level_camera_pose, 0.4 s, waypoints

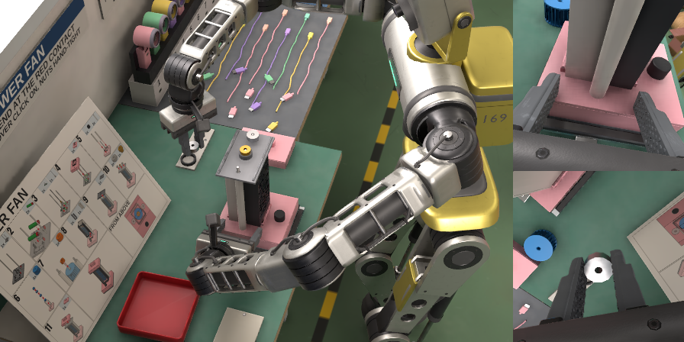R -184 1265 1218, 0 100 0, -77 0 -63, 25. L -89 1399 1094, 29 41 86, 95 0 -32, 73. Base. Camera 1459, -3 74 67, 100 4 0
R454816554500600500423500437025 L478850523529541586595500468073 B500500500

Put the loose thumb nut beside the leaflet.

R451846557499600500411499454000 L478851523529542586595500468073
